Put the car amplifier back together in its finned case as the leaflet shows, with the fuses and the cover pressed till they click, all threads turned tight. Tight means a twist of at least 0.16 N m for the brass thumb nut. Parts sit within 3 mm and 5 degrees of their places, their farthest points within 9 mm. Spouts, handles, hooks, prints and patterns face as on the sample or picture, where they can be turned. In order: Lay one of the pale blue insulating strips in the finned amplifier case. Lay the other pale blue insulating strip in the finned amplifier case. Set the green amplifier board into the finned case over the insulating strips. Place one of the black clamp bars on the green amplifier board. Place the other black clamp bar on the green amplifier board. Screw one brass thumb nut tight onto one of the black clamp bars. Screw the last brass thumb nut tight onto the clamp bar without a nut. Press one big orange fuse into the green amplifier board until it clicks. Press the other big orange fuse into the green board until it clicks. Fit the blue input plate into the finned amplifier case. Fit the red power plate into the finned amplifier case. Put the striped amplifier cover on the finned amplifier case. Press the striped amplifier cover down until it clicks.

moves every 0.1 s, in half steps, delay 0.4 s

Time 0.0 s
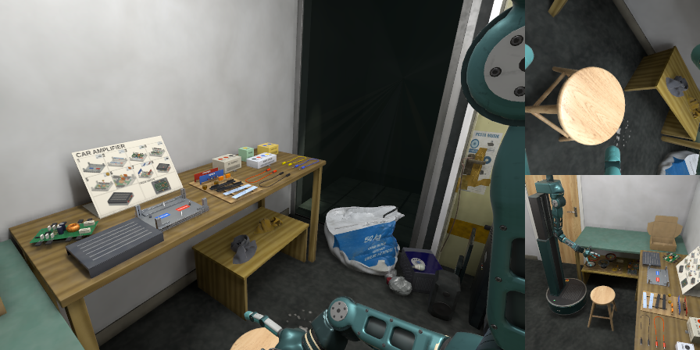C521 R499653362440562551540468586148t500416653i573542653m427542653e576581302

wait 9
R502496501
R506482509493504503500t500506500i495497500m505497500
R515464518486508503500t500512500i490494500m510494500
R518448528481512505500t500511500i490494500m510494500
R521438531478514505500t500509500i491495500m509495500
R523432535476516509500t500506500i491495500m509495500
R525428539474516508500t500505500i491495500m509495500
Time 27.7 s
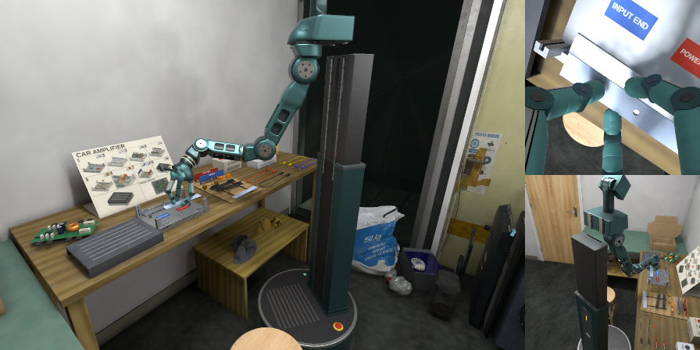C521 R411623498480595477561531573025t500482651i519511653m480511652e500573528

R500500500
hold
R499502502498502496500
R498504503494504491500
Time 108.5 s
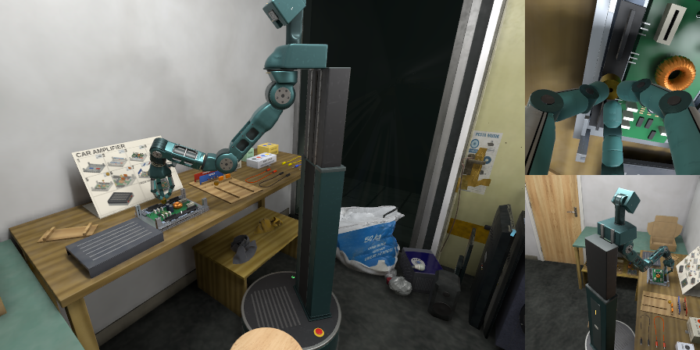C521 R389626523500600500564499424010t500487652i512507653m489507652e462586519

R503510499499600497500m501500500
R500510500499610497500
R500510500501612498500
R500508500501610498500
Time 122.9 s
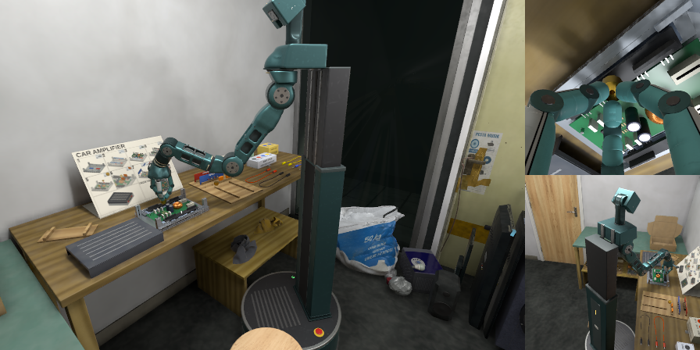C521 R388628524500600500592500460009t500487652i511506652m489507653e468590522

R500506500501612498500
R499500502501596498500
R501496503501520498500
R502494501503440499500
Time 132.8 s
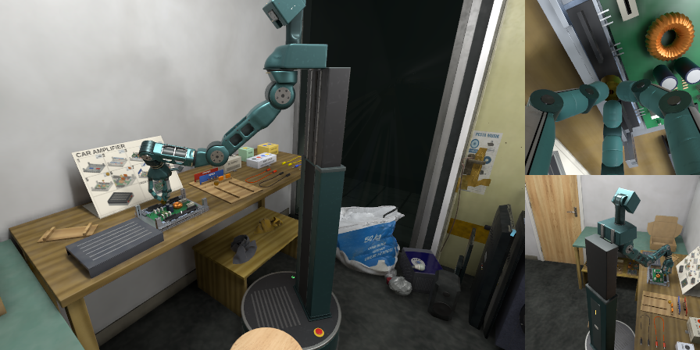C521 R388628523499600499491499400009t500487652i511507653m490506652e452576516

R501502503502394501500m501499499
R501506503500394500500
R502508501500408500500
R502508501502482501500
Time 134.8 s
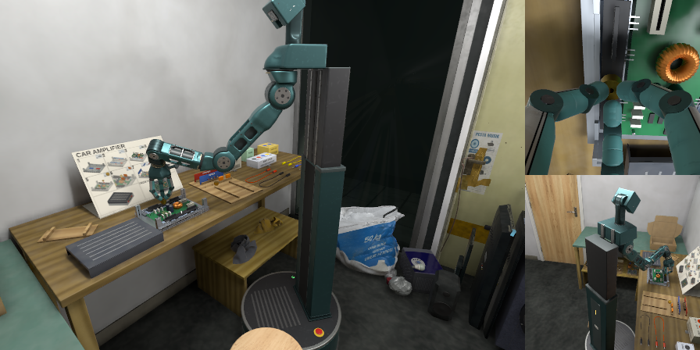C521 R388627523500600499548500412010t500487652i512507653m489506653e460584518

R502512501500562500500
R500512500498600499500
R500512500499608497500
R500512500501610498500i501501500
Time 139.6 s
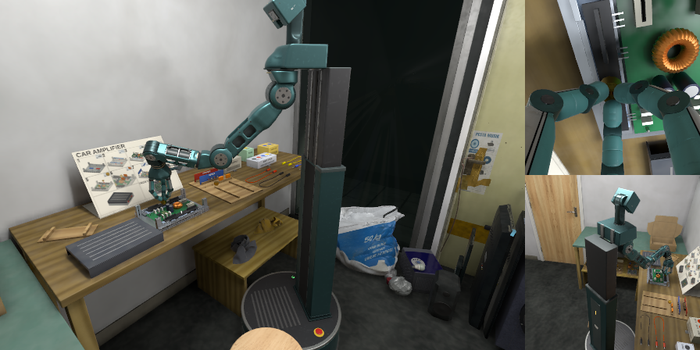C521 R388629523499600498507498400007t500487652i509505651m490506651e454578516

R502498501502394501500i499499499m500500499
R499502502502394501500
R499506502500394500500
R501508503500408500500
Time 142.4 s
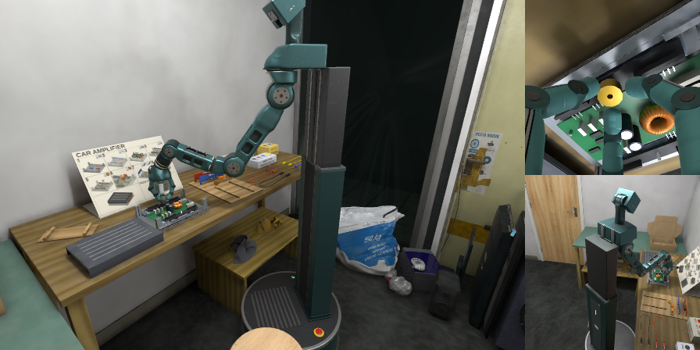C521 R388630523500600500598500481029t500477652i519511652m481511652e469591523

R498500499
R497498501
hold
R500500500
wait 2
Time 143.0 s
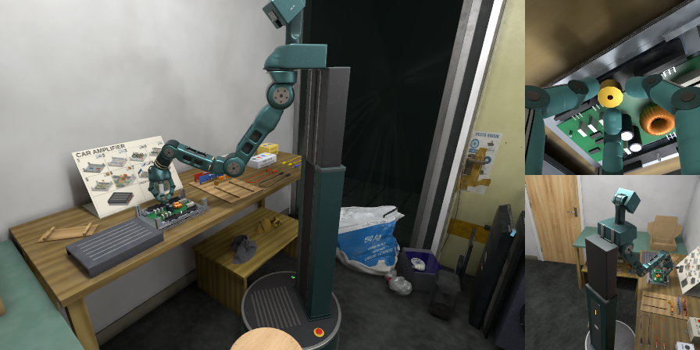C521 R388631524500600500598500481029t500477652i519511652m481511652e469591523

R500504500
R500508500t500502500i498499500m502499500
R500508500t500508500i493496500m507496500
R500506500t500502500i498499499m502499499
Rt500506498i492495496m508495496
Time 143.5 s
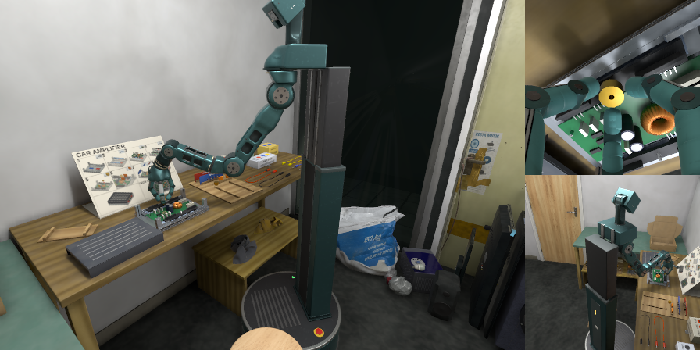C521 R388630524500600500598500481029t500477652i519511652m481511652e469591523

Rt500511494i485491491m516491491
Rt500516491i480489488m520488487
R500500500500506500500m519489488
R500500500500536500500t500510495i488493493m513492493
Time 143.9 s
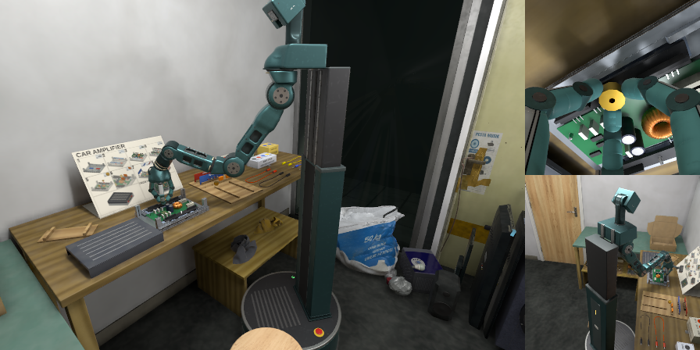C521 R388632524500600500598500481022t500480653i516509652m483510652e469591523

R500500500500566500500t500509496i488493494m512493494
R500500500500582500500
R500500500500586500500m513492493
R500500500500586500500
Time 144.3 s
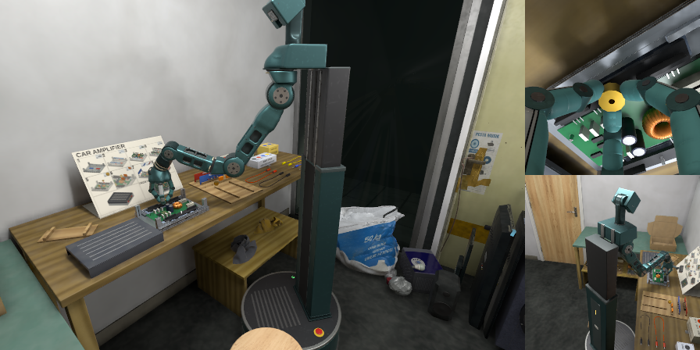C521 R388632524500600500597500476018t500482651i515508651m485509651e469591523

R500500500500586500500
R500500500500586500500t500512494i486492492m515491491
R500500500500586500500t500513494i484490491m517490490
R500500500501586498500t500515492i482489489m519488488
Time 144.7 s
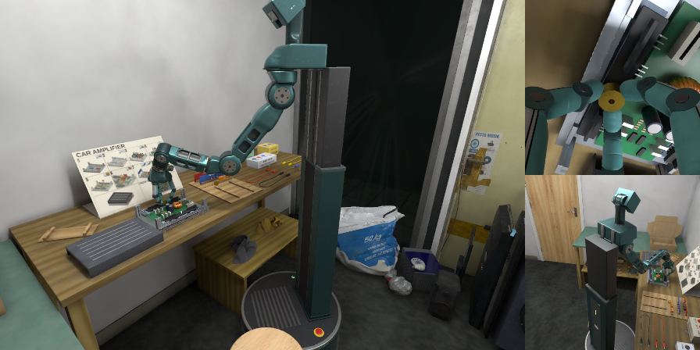C521 R388632523500600499566499425019t500481651i515509651m485509651e465588519

R502500501501580498500t500515493m518488489
R501498503500550500500m518488489
R501498503500518500500i483489490m519488489
hold
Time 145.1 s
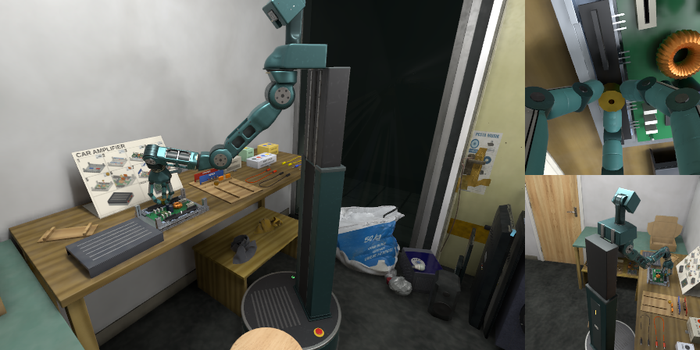C521 R388632523500600499507499400019t500482651i515508651m485509651e456580516

hold
Rt500507497i491494495m510494495
Rt500499500i499500500m501500500
Ri501500500m499500500
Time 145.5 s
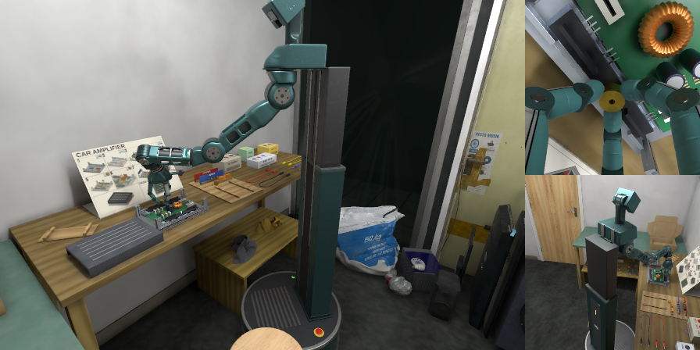C521 R388632523500600500478500403019t500482651i515508651m485509652e450573516

Rt500499500i501501500m499500500
Rt500498499i502501499m499500499
Rt500498500
Rt500499500
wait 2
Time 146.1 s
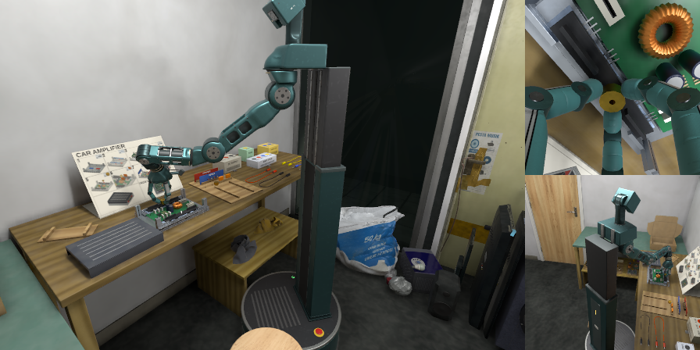C521 R388632524500600500478500403023t500480652i516509652m482510652e449573516

hold
R500496500
R500486500e500486500
R500472500e500470500
R501460498e500460500
R501450498t500499500i502501501m499501500e501458498
R500448500t500498501m498501501e500458500
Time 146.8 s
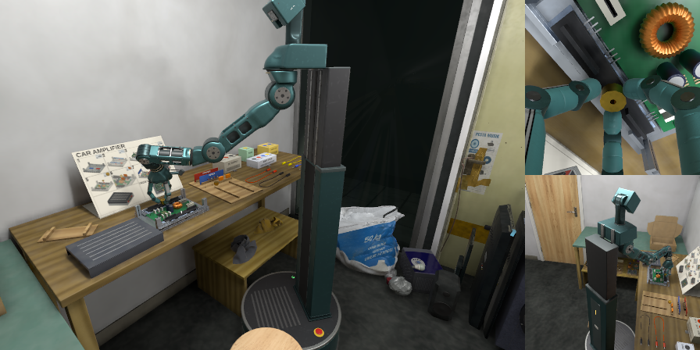C521 R388632524500600500478500403025t500479651i518510651m482511652e450573516

R500454500i502501501e500458500
R500460500e500458500
R500462500t500499500e500458500
R500458500t500499500i501501501e500458500
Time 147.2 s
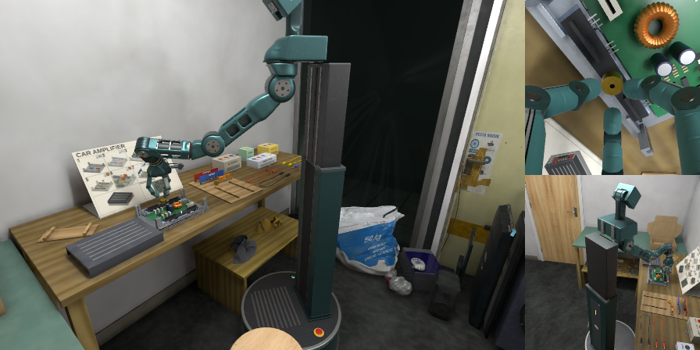C521 R388623524500600500478500403026t500479651i518510651m482511651e450565516

R500458500e500458500
R500460500e500458500
R500460500e500458500
R500462500e500458500
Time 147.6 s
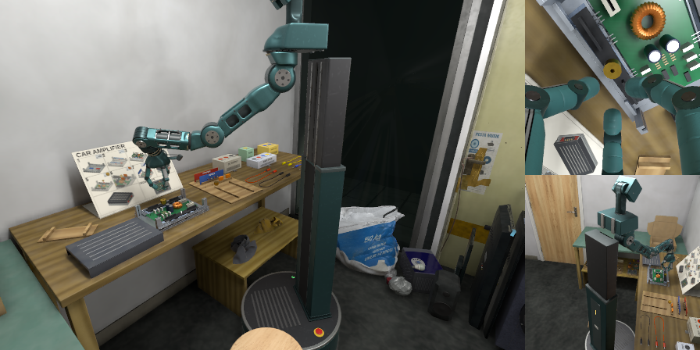C521 R388614524500600500478500403029t500477652i520511652m480512652e450556516

R500472500e500460500
R500486500e500476500
R500496500
hold
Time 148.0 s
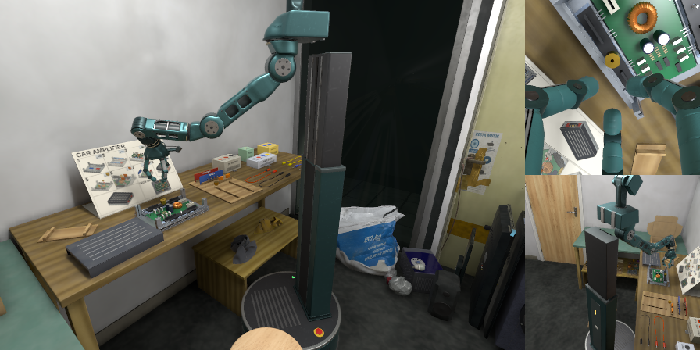C521 R388605524500600500478500403031t500476652i521512653m480512652e449547516

hold
hold
R513492517501498503500
R527484536501494506500
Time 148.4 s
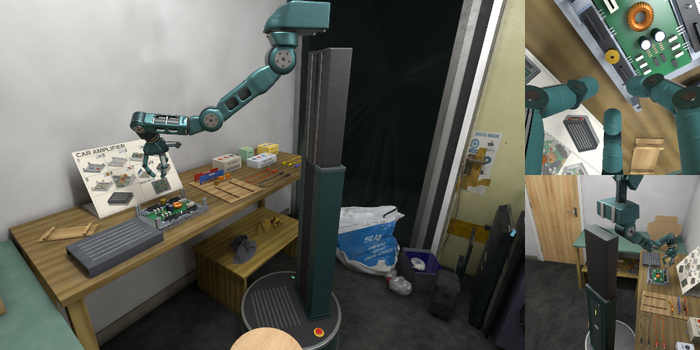C521 R388601524500600500478500403031t500476652i521512653m480512652e449541516

R542488549502490513500
R551492559504488521500
R553496563507486528500
R551498562509486531500
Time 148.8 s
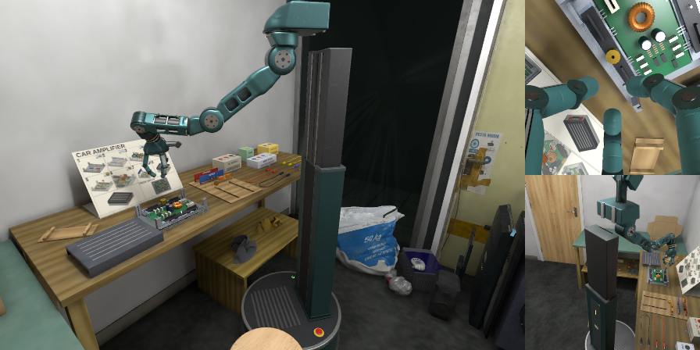C521 R389600525499600500478500402031t500476652i521512653m480512652e451544517

R551500559513484529500
R551500562516484524500
R556498569516480512500
R561498577516478500500
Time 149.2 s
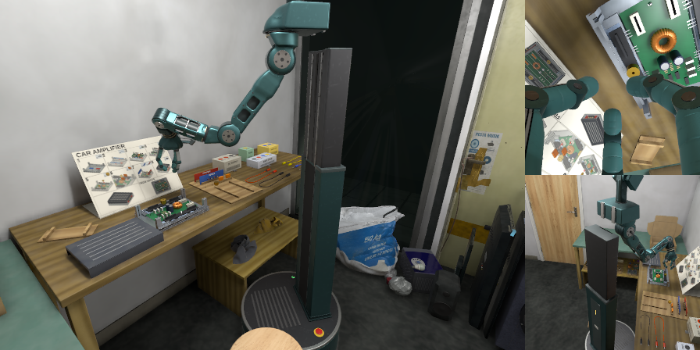C521 R398598537485599502487500401031t500476652i521512653m480512652e468560523

R564500584518476494500
R565502585517476492500
R565506585517476492500
R563514581515476491500
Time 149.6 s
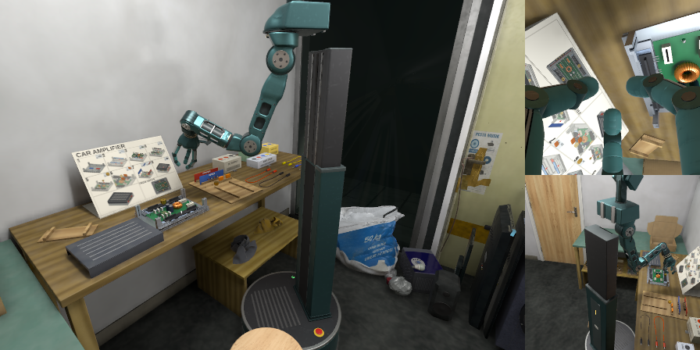C521 R410598551468594508500508400031t500476652i521512653m480512652e489570527

R553526570509480482500
R542536558498482473500
R530550547490484470500
R524562541486484470500
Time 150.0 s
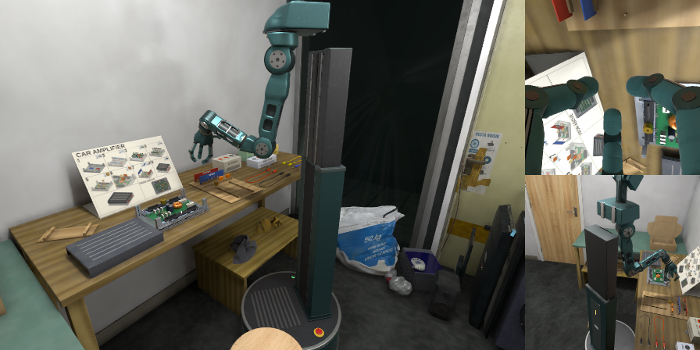C521 R424598570470595514519520404031t500476652i521512653m480512652e503573529

R519574530485486474500
R512582519488486481500
R506574509495490490500
R503556502498496496500
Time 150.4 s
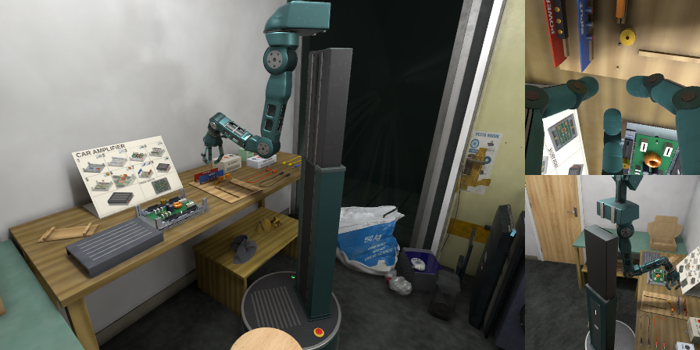C521 R434606583485598510536515408031t500476652i521512653m480512652e504573532

R501532498500498500500
hold
hold
R500500500
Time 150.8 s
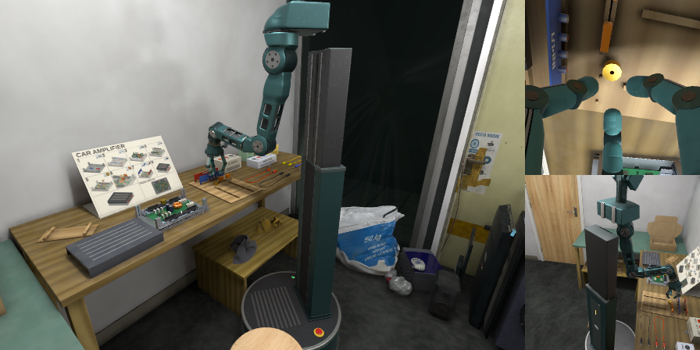C521 R437623588500600500546500411031t500476652i521512653m480512652e500572536

hold
R499512502
R498526503
R499532502
